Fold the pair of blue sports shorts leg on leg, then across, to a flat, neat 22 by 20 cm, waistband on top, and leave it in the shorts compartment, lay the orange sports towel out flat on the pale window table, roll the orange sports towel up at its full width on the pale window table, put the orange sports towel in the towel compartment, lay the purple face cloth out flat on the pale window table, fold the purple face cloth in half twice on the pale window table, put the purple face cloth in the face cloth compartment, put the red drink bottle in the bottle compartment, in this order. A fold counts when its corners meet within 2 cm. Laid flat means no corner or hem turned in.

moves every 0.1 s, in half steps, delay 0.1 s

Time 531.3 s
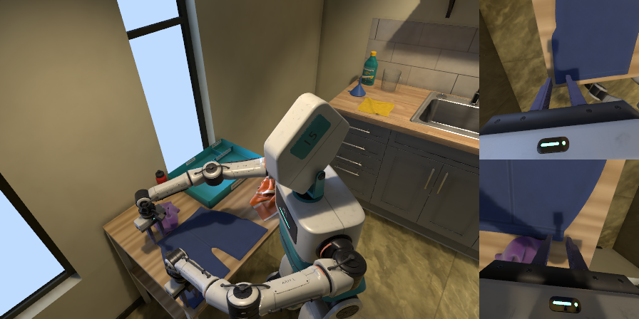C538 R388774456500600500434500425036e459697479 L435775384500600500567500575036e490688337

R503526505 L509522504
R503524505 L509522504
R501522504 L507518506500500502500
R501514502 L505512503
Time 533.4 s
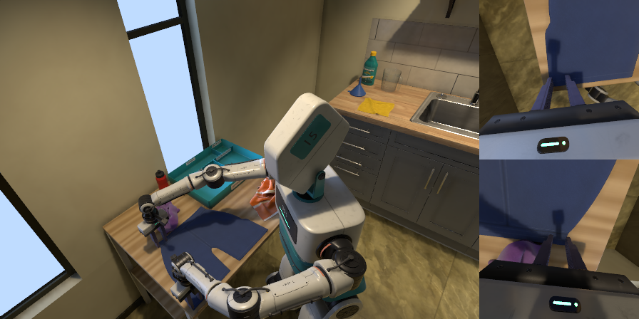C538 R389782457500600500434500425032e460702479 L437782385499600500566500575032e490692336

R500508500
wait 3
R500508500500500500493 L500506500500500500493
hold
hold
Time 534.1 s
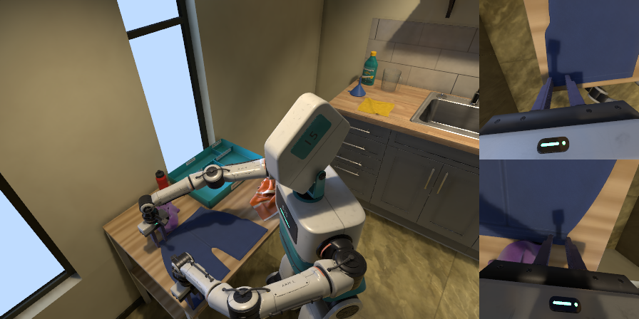C538 R389782457500600501434500425032e460702479 L437782385499600500566500575032e490692336

L500506500500500500504
hold
hold
R498506500500500500494 L498506500500500500494
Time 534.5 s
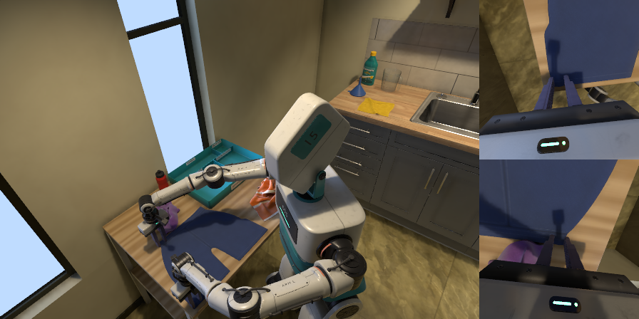C538 R389782457500600501434500425026e460702479 L438782386499600501566500575026e490692336

hold
R498508500500500500497
hold
L500508500500500500497
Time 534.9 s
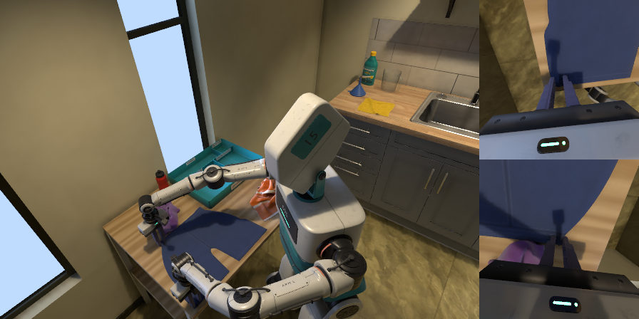C538 R389782457500600501434501425018e460702478 L437782386499600501566500575020e490692336

hold
R500508500500500500495 L500508498498500500495
hold
R498508500500500500495 L500506500500500500495
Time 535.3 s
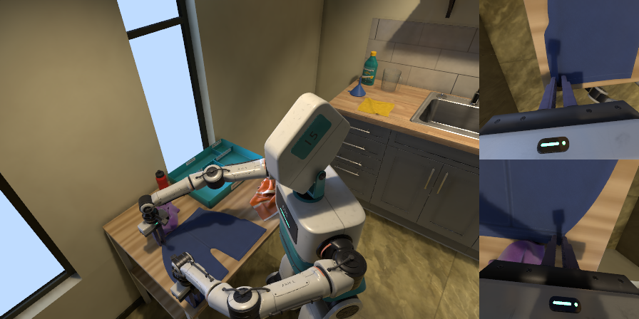C538 R389782457500600501434501425013e460702478 L437782386499600500566501575014e490692337

hold
L500508498500500498497
hold
R500508500500500500495
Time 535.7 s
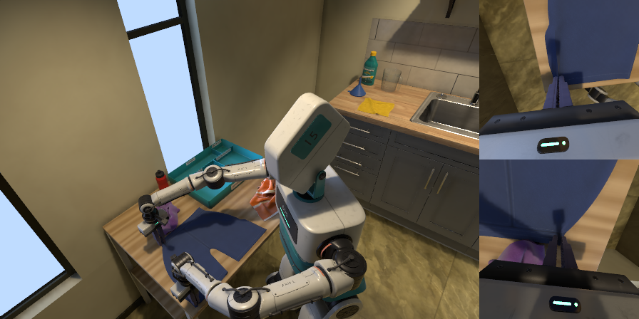C538 R389782457500600501434501425010e460702478 L437782386500600501566500575003e490692337

R500508500500500500495
hold
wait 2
R500508500500500500490
hold
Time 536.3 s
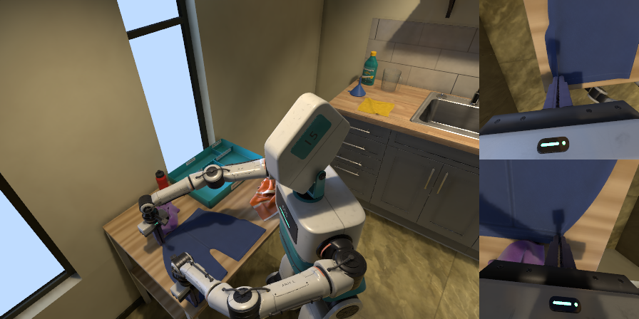C538 R389782457500600501434500425005e460702479 L437782386500600501566500575003e490692337

hold
L500506498
hold
hold
L500508498
hold
hold
hold
hold
L500506498
hold
hold
L500508498
hold
hold
hold
hold
L500506498
hold
hold
L500508498
hold
hold
hold
hold
L500506498
hold
hold
L500508498
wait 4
L500506498
hold
L500508498
hold
hold
hold
L500506498
hold
hold
L500508498
hold
hold
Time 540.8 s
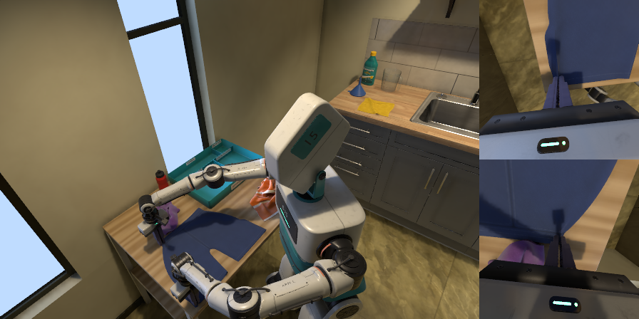C538 R389782457500600501434500425005e460702479 L437782386500600501566500575003e490692337

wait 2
R501494504 L504480501
R503480507 L507454506
R504470509501500502500 L508440510
R506468508 L511440513498500500500
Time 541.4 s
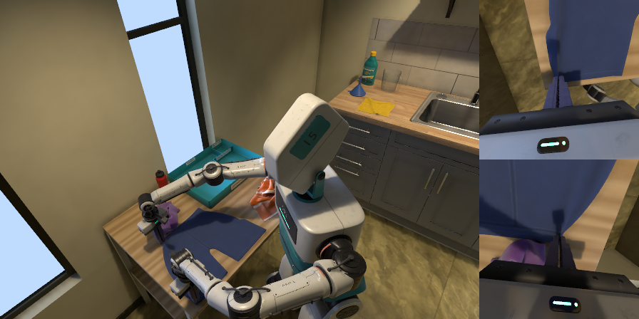C538 R389779458500600501434500425005e460700482 L438776387500600500566500575003e490690336

R508468510501500502500 L513440515e503460505
R509470512501500502500 L516442518
R509472512503500503500 L520446521
R511472513 L521448523
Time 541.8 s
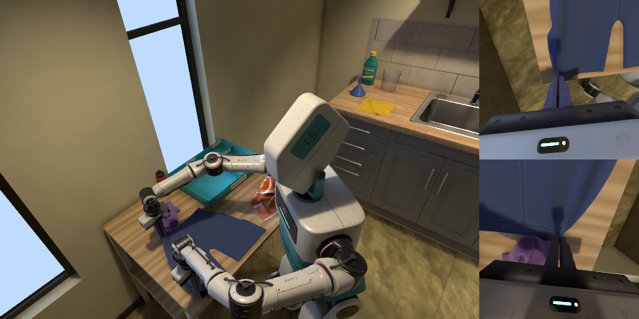C538 R391772460497600502434500425005e460694490 L442763390500600500566500575003e491682336

R513474515502500500500 L522450528
R512474517501500502500 L524454530
R514476518503500503500 L527456533
R516478518 L531458536e503472515
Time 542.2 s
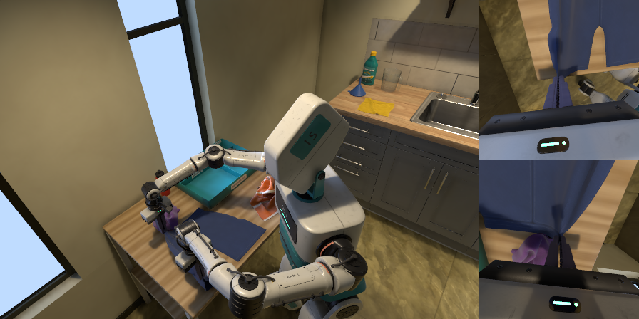C538 R394766464495600504434500425005e461689497 L447752396500600500566501575003e492676337

R518480521501500502500 L533460536e504468517
R517482522501500502500 L534466539
R517484522 L536472541
R520488521502500500500 L536476541
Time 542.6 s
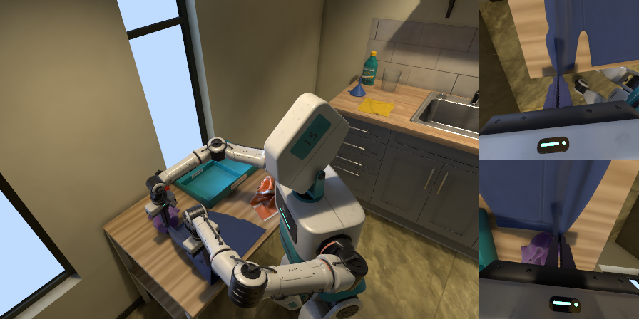C538 R398762468493600505434500425005e464685505 L454744405500600500566501575003e493669341

R519490523503500503500 L536480541
R521492525503500503500 L537482543
R521492525 L539484544
R521492525502500500500 L541486546500502498500e501482531
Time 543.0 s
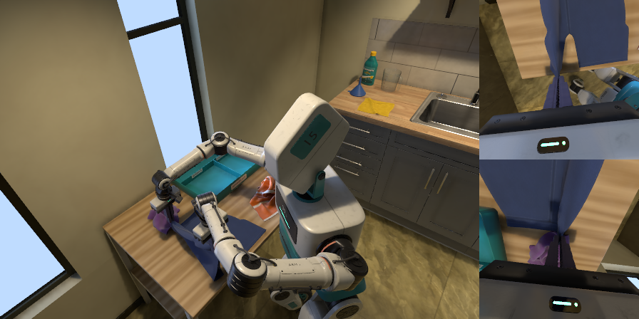C538 R403760473491599507434500425005e467683512 L462739415500600500566501575003e493666346

R523494526503500503500 L542490549
R521496525 L539494544
R513498515 L525496526
hold
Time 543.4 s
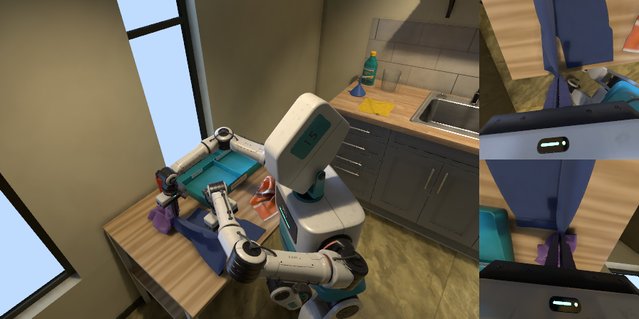C538 R407759479490599508434499425005e471682520 L471737424500600499567500575003e493663352

L500500500
hold
hold
hold
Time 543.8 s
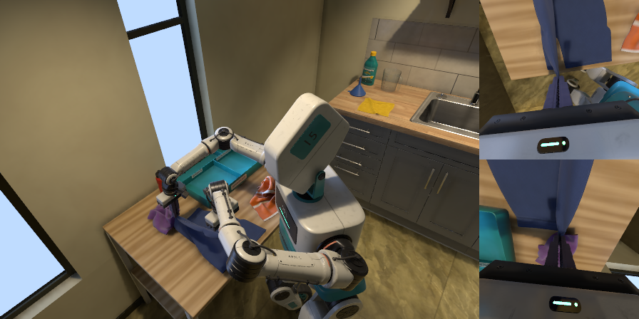C538 R407759479490599509434500425005e472682520 L471737425500600500566500575003e493663353

hold
hold
hold
hold
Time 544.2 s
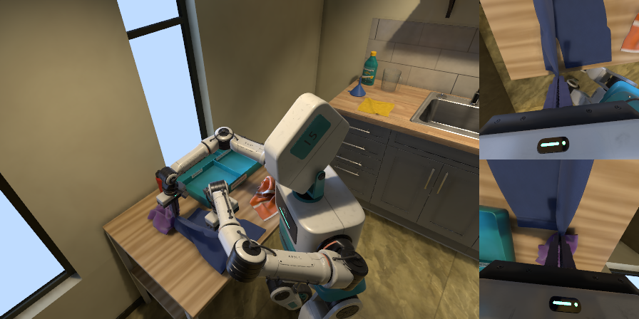C538 R407759479490599509434500425005e472682520 L471737425500600500566500575003e493663353

hold
hold
hold
hold
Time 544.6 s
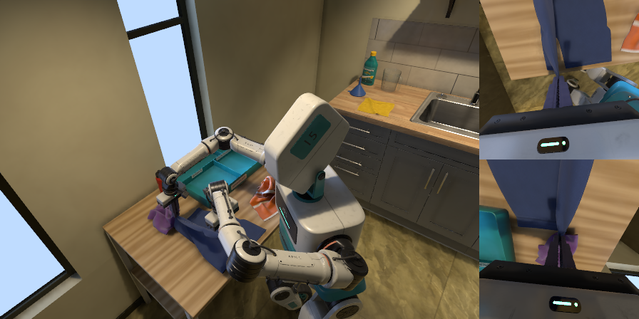C538 R407759479490599509434500425005e472682520 L471737425500600500566500575003e493663353

hold
hold
hold
hold
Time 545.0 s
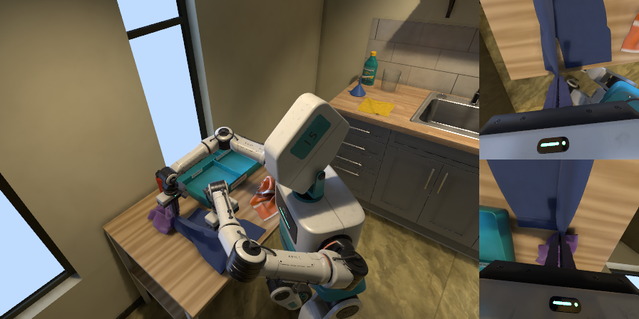C538 R407759479490599509434500425005e472682520 L471737425500600500566500575003e493663353

hold
hold
hold
hold
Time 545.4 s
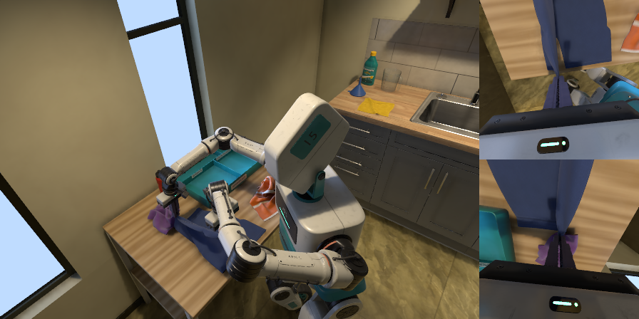C538 R407759479490599509434500425005e472682520 L471737425500600500566500575003e493663353

hold
R499500498 L500500498500498500500 B500500498
R497500495 B500500496
R497500495 L499500496 B500500494
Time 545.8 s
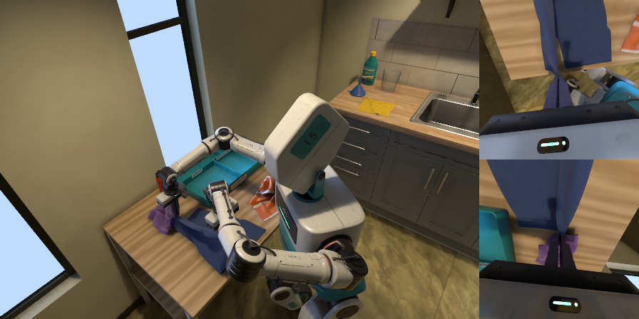C538 R407759479490599509434500425005e472682520 L471737425500600500566500575003e493663353

R497500493500498500500 L499500494 B500500492
R496500489 L500500492500498500500 B500500491
R495500485502496500500 L500500492500496500500 B500500489
R492500480 L500500490500496500500 B500500487
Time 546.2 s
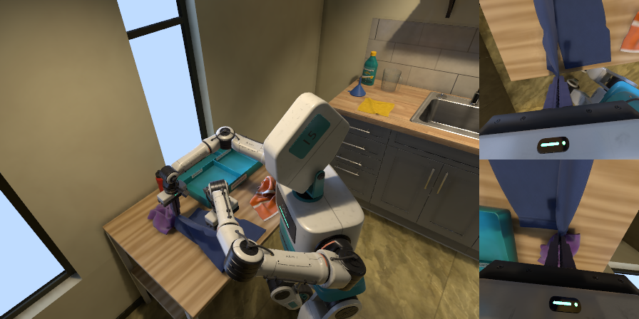C538 R408759481490599509433500426005e473682521 L471737426500600500567500574003e491663354

R491500477500496500500 L501498488498496500500 B500500485
R491500475500496500500 L500498484498496500500 B500500484
R488500473500494502500 L500500482500494500500 B500500482
R487500468500494502500 L501500480500494500500 B500500481
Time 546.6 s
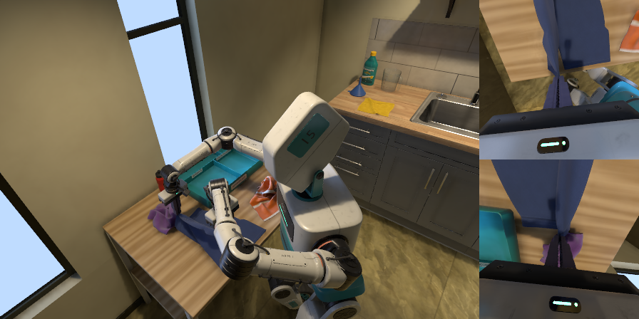C538 R409759483491599510432501427005e475682520 L471737427500600499568500573003e488663355

R488500464500494500500 L501500480500494500500 B500500480
R486500462500494500500e483496467 L499500477500492500500 B500500479
R485500460500492500500e483494465 L500500475500492500500 B500500478
R483500457500492502500 L500500475500492500500 B500500478
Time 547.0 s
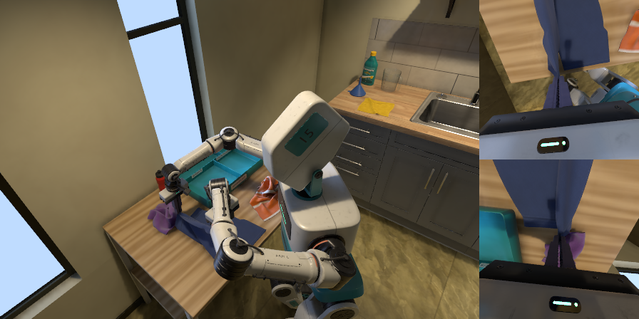C538 R409759485491599509431500428005e477682520 L471737428500600500569500573003e485662355

R482500455500492502500 L500500473500492500500 B500500478
R482500455500492500500 L500500473498492500500e507490477 B500500477
R482500455500492500500 L499500471498492500500 B500500476
R482500455500490502500 L500500473500492500500 B500500476
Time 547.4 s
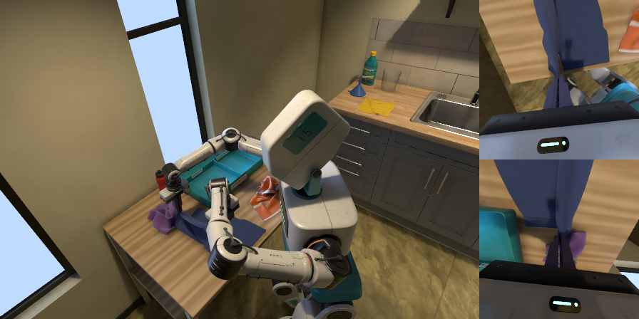C538 R410759485491599509430500428005e480682517 L471737429500600499569501572003e481661355

R482500453501490502500 L500500471500490500500 B500500477
R483500451502492500500 L499498471500490500500 B500500477
R480500452500492500500 L499498471500492500500 B500500478
R480500454500492502500 L499500471499492498500 B500500478
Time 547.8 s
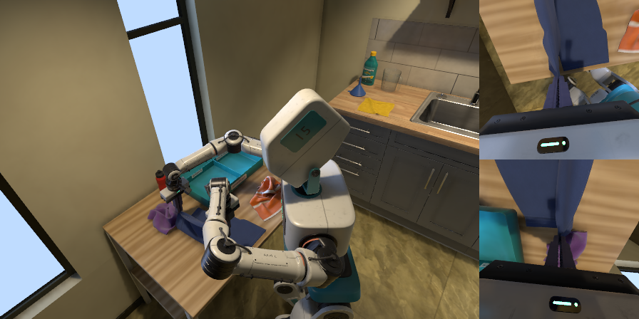C538 R410759486491599510430500428005e482683514 L471737429500600500569500572003e477661355

R482500455500492502500 L500500473499492498500 B500500479
R483500457500492500500 L500500473500492500500 B500500480
R483500457500492500500 L500500473500492500500 B500500481
R483500457502492500500 L500500475500492500500 B500500482
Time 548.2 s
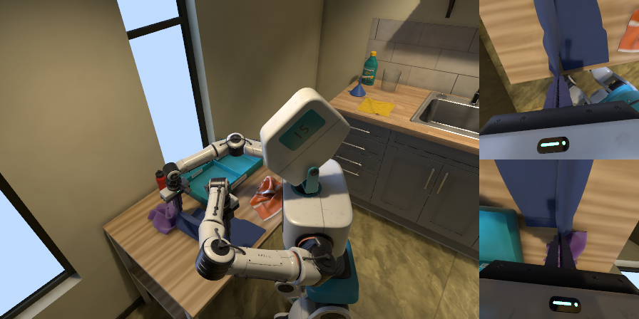C538 R410759486491599509430500428005e484685510 L471737429500600500570500572003e473661354

R484500461501492502500 L499500477500492500500 B500500484
R486500464500494502500 L499500477498494500500 B500500486
R487500466500494500500 L501500480498494500500 B500500487
R488500471500494500500 L500500482500494500500e508492483 B500500488
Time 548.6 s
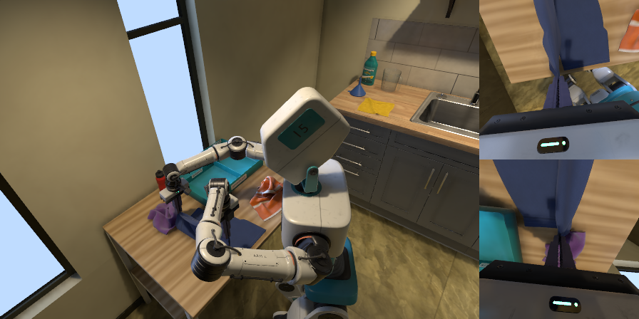C538 R409759485490599509431500428005e486686506 L471737428500600499569500572003e471661354

R490500473500494500500 L500500484500494500500 B500500490
R489500477 L501498486500496500500 B500500492
R490500479502496500500 L501498488500496500500 B500500494
R494500482 L498500489 B500500496
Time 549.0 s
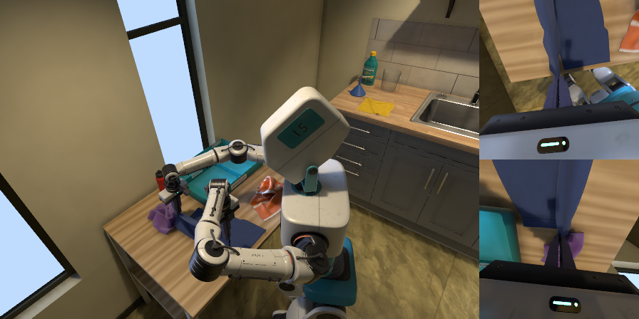C538 R409759483490599509431500427005e487687501 L471737427500600500568500573003e470660353

R495500487500498502500 L500500492500498500500
R496500491 L499500494
R497500493500498500500 L499500496
R497500493 L501500496
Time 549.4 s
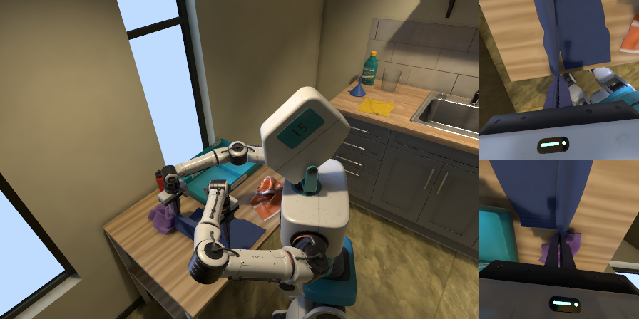C538 R408759481490599509432500426005e487688499 L471737426500600500568500574003e469660352

R499500498
L500500500500498500500
hold
hold
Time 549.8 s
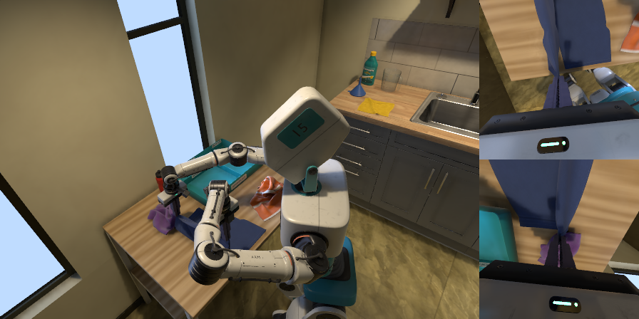C538 R408759481490599509433500426005e486688497 L471737426500600500567500574003e469660351

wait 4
R508500508498500501500 L520502521
R517500516493498503500 L538502542
R522500521491498504500 L546504550
R522500520491498504500 L544506547
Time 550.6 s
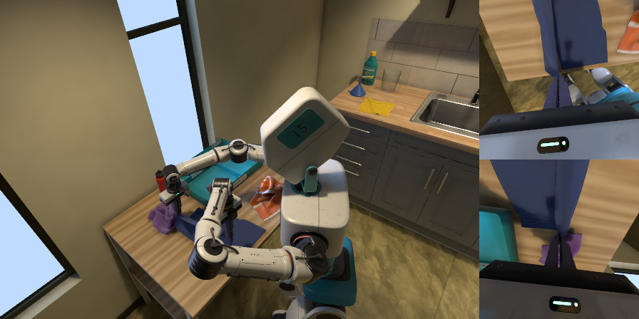C538 R410759482489599507433498426005e488687504 L475737430500600500567500574003e469660356

R521500517491498504500 L541508544500498498500
R520502519491498502500 L539510544e503492550
R520504521493500503500 L537514543
R520508521493500504500 L538520542
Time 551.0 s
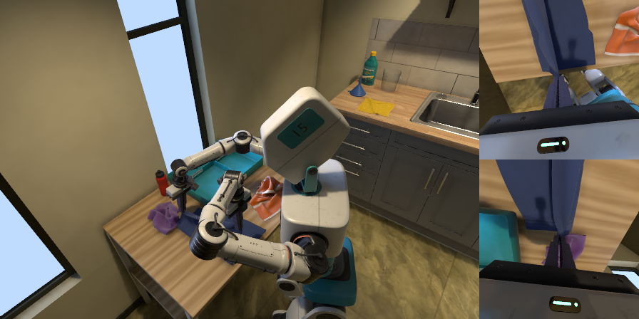C538 R414759487485599501435491425005e492686517 L484739441500600499566500575003e469658369

R517514522491500504500 L536530541
R517520522491500502500 L534536541
R517522522491498502500 L532540538
R516522520493498504500 L531544534
